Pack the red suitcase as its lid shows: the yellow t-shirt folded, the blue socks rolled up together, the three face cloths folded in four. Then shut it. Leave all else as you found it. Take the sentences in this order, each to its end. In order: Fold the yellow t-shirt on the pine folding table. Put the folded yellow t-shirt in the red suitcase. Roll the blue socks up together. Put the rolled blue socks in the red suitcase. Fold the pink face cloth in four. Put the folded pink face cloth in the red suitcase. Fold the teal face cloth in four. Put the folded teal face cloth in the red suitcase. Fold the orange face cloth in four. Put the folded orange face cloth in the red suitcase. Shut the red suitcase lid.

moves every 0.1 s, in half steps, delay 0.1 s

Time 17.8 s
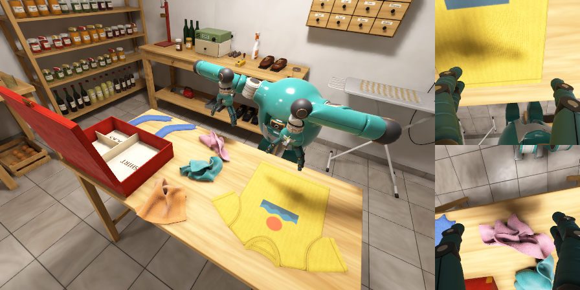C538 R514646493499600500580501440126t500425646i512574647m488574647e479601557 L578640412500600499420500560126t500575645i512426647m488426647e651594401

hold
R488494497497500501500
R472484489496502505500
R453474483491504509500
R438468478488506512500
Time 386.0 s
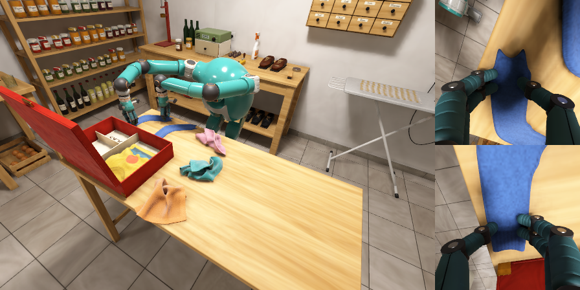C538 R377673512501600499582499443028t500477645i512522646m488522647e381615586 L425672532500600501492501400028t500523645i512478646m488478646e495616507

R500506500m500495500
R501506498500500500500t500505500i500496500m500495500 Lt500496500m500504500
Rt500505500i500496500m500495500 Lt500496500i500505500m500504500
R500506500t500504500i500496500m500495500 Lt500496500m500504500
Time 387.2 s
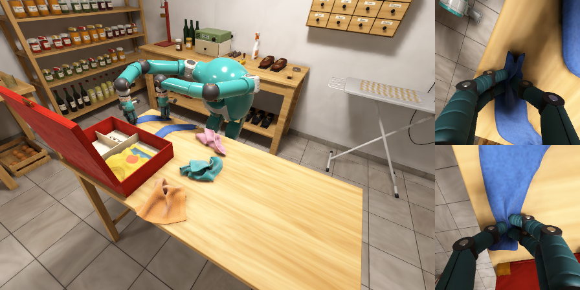C538 R377673511500600499582499443000t500491645i512509647m488506647e381615586 L425672532500600501492501400001t500511645i512494647m488491646e495616507

R498508499t500503500i500495500m500494500 Lt500496500i500505500m500504500
Rt500500499i500494500m500498499 Lt500501500i500505500m500505500
R497508501t500500499i500493499m500499499 Li500502499m500505500
Rt500503499i500497499m500496499 Lm500506500
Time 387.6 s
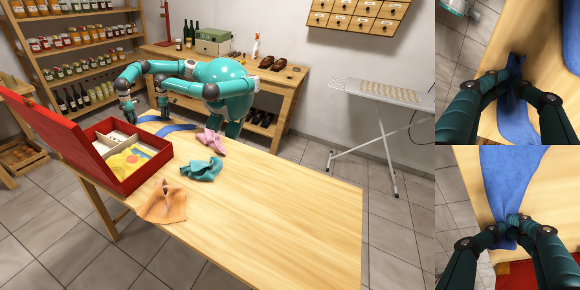C538 R377673511500600499582499443000t500490646i512506648m488505648e381615586 L425671532500600502492502400000t500512646i512496648m488494647e495616507

R497506501t500513494i500491495m500489495 L499506497t500493498i500506498m500504498
Rt500523488i500484491m500481490 Lt500483493i500514494m500511494
Rt500528483i500479488m500477487 Lt500474486i500521489m500518489
R497506501 Lt500473484i500523487m500520488
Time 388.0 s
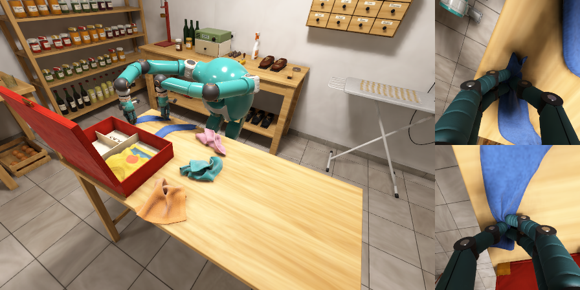C538 R377673511501600499582499443000t500492645i512504647m488503647e381615586 L425672532500600502492502400000t500510645i512497647m488497646e495616507

hold
Lm500519489
L500506500
hold
R498508499
hold
R497506501
hold
hold
L500508500
hold
L501506498
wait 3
R496498505 L496496503
R494488508 L495486506
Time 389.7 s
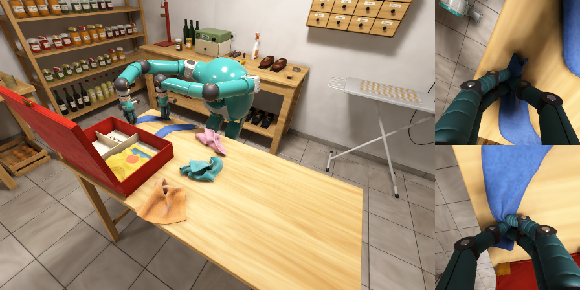C538 R377673511501600499582499443000t500492645i512504647m488503647e381615586 L425672532500600502492502400000t500509645i512497647m488497646e495616507

R493474510502498501500 L495474511
R497464512 L496466514
R502460510500498500500 L501462512
R506458505501496498500 L505460509497498501500
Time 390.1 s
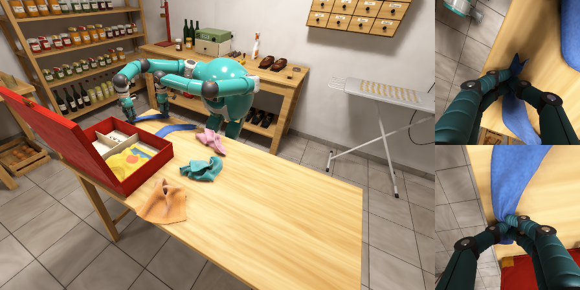C538 R376668514500600500582500443000t500492645i512504646m488503647e381613588 L424666534500600502492502400000t500509645i512497647m488497646e494613509

R513458501 L508456506497494501500
R518458499502496501500 L513456506498494499500
R521458499501494503500 L513458506500494500500
R522464495500494500500 L514466504500494500500
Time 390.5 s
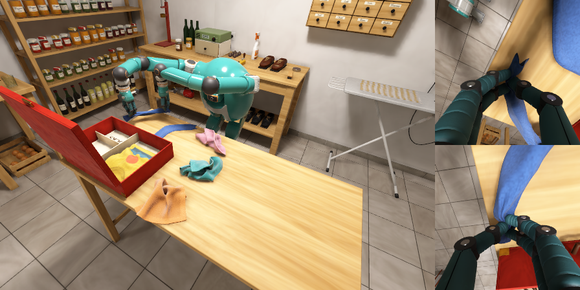C538 R379658514500600501584500446000t500492645i512504646m488503647e381609588 L426657536500600500495500400000t500509645i512497647m488497646e495608510

R523476493500494500500 L514476502
R523488493500494500500 L514488502500496500500
R524496491500496500500 L515496500500496500500
R524498491500496500500 L516498499501496498500
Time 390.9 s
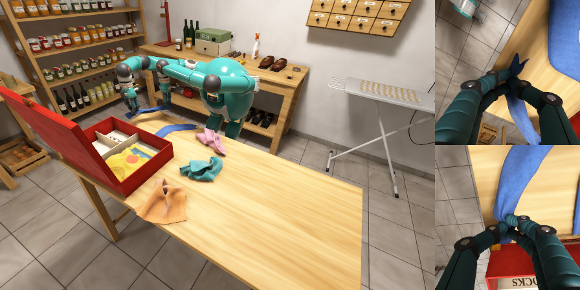C538 R384654513500600500586500450000t500493645i512504646m488503647e382607586 L429652536500600500499500400000t500509645i512497647m488497646e497604508

R525500489 L519500498501496498500
R526500488500496500500e508492488 L521500497500496500500
R529500485 L523500493500496500500
R531500486501498498500 L526500492
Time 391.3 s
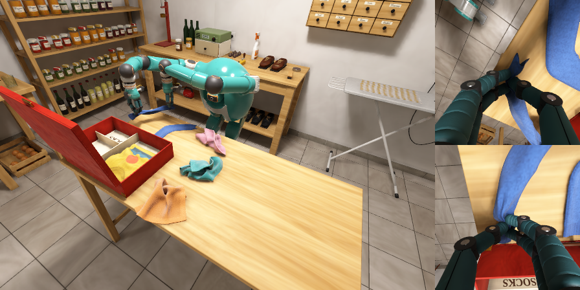C538 R389654510500600500588500452000t500493645i512504646m488503647e384607584 L433652536500600500502500400000t500509645i512497647m488497646e500604505

R532500484501496498500 L527500490500496500500
R533502482500496500500 L527502488
R533500480500496500500 L530500488503496499500
R536500479 L533500487
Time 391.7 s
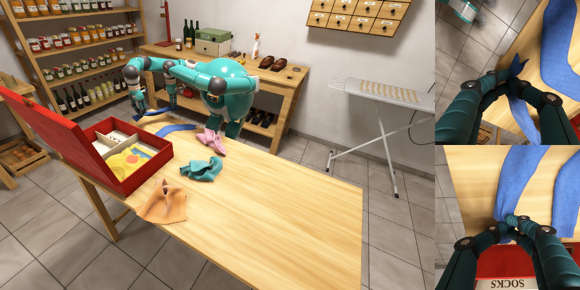C538 R397654506500600501589500454000t500493645i512504646m488503647e386607578 L440652533500600500505500400000t500509645i512497647m488497646e506604500

R536500479500496500500 L534500483500496500500
R537502477 L535502481500496500500
R540502477498496499500 L535500481
R541502473 L536500479501496498500
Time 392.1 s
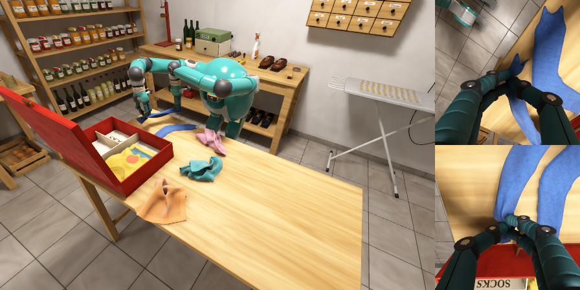C538 R406654501500600500590500457000t500493645i512504646m488503647e390607573 L447652529500600501507501400000t500509645i512497647m488497646e513605494

R541502473500496500500e523496469 L539500478
R541500473e526494468 L540502477500496500500
R535500477500498500500e522494477 L533502480
R525502483e515502483 L524502487
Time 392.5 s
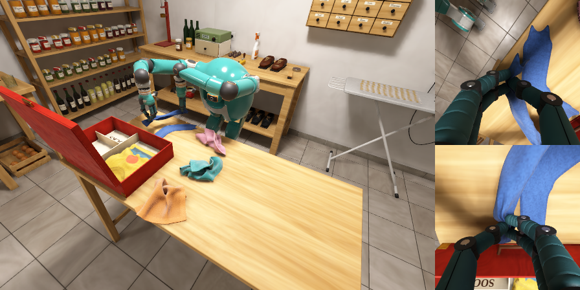C538 R413654496500600500591500458000t500493645i512504646m488503647e394606568 L455652525500600501510501400000t500509645i512497647m488497646e519605491

R511500490e509498491 L511498494
Re504496497
R500502500
hold
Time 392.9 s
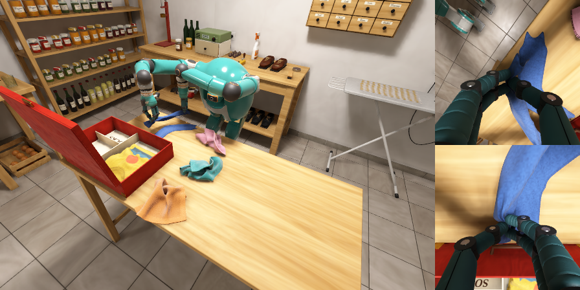C538 R416654494500600500591500459000t500493645i512504646m488503647e396606565 L457652524500600501510501400000t500509645i512497647m488497646e522605489

L500500500
hold
R500500500500498500500
hold
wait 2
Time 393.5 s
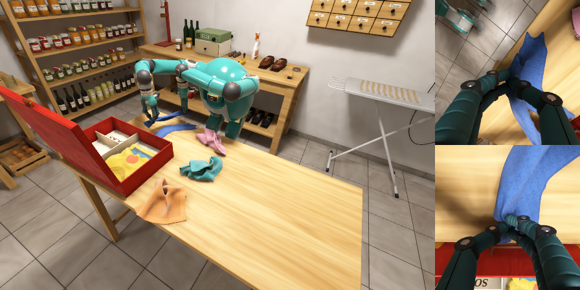C538 R416654494501600500591500459000t500493645i512504646m488503647e396606565 L457652524500600501510501400000t500509645i512497647m488497646e522605489

R500506500 L500506500
R500510500 L500512500
R501516498 L501516498
R501518498498500499500 L501518498502498501500
R504520497 L504518497
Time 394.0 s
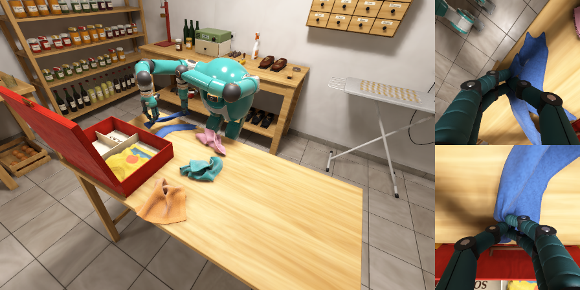C538 R416656494501600500591500459000t500493645i512504646m488503647e396607565 L457654524500600501510501400000t500509645i512497647m488497646e522606488

R504518497 L504518497
R504516495 L504518497
R503514495 L504516495
R503514493 L505514494
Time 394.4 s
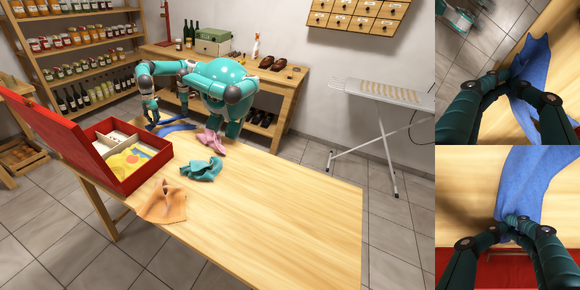C538 R417660493501600500591499460000t500493645i512504646m488503647e396609565 L458659523500600502511502401000t500509645i512497647m488497646e524609487

R506514492 L507514490
R510514489 L508514488
R510514487 L509514486
R511512485 L510512487
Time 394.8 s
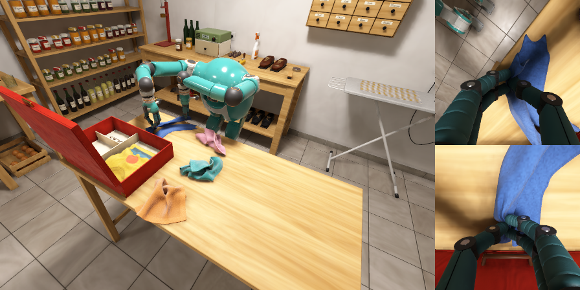C538 R418663492501600500591499460000t500493645i512504646m488503647e397611563 L459661521500600502511502401000t500509645i512497647m488497646e525611486

R509512486 L511512485
R510512487 L510512487
R509512486 L510512489
R508512488 L508512488
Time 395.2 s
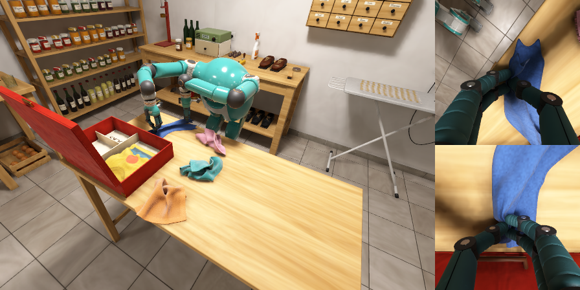C538 R420666489501600500591499460000t500493645i512504646m488503647e399612560 L461664518500600502511502401000t500509645i512497647m488497646e528612485

R510512489 L509512486
R509512486 L509512486
R509512486 L510512487
R510512487 L510512489
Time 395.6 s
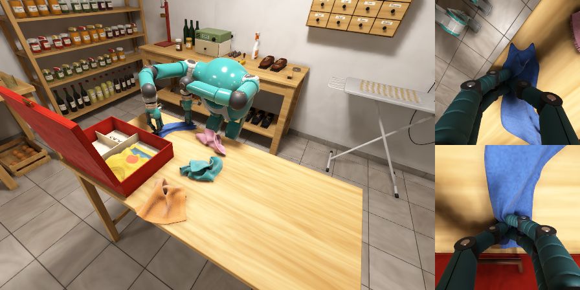C538 R422668486501600500591499459000t500493645i512504646m488503647e401614558 L463667516500600502511502401000t500509645i512497647m488497646e531614484

R510510489 L510510489
R509508491 L507508490
R505506494 L506506492
R502504496 L503504495
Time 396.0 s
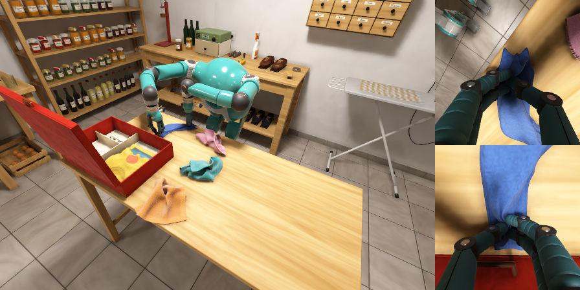C538 R424671484501600500591499460000t500493645i512504646m488503647e404615556 L465669513500600502511502401000t500509645i512497647m488497646e533615483

hold
hold
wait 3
R501500498t500522487i500483491m500482490 Lt500478487i500518490m500515491
Rt500507495i500498496m500498496 L501502498t500492495i500503496m500501497
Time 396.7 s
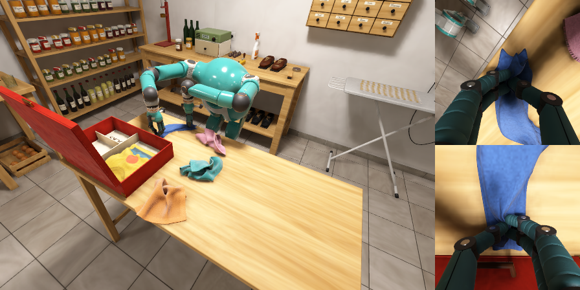C538 R424671483501600500591499460000t500493645i512504646m488503647e404615555 L465669512500600502511502401000t500509645i512497647m488497646e534615482

R503500499t500488500i500515500m500516500 Lt500510499i500484499m500484500
R503502499t500481501i500520500m500520500 L501502498t500517501i500480500m500479501
Rt500480502i500520501m500521501 Lt500519502i500477501m500478502
Rt500490501i500511501m500512501 Lt500510501i500488501m500489501
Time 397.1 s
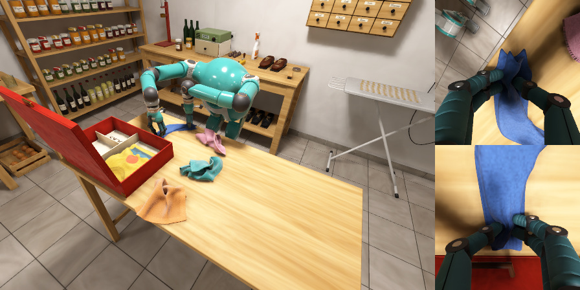C538 R425671483501600500591499460027t500477645i512522646m488521646e405615555 L465670512500600502511502401028t500523645i512479646m488478646e534616482

Ri500504500m500505500 Lt500503500
Li500500501
Li500501500
Li500501500
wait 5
R500488500 L501488498
R500474500 L501476498
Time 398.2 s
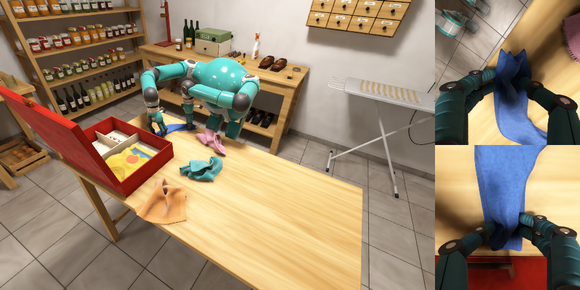C538 R425671483501600500591499460035t500473646i512525646m488525646e405615555 L465670512500600502511502401035t500527645i512475647m488474647e534616482

R502464501 L501468498
R501464503500498500500 L501464498500504500500
R501464507500494500500 L501462498500508500500
R504466515500490500500 L504466495498510499500
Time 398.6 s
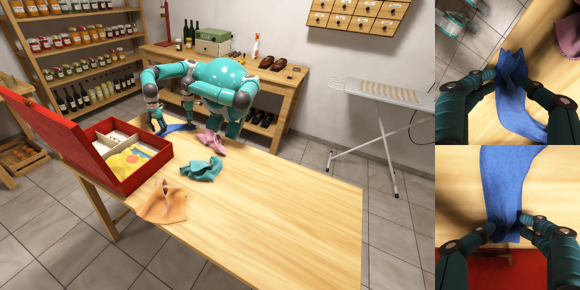C538 R425664483501600499592499461035t500473646i512525646m488525646e405612555 L465662512500600502509502400035t500527645i512475647m488474647e534611483

R506468525500488500500e488476516 L507470494498512499500e502492501
R508470530500488500500 L510470493498514499500e511482501
R511474538502488501500 L514474493500514500500
R514474542502488501500 L517476492500514500500
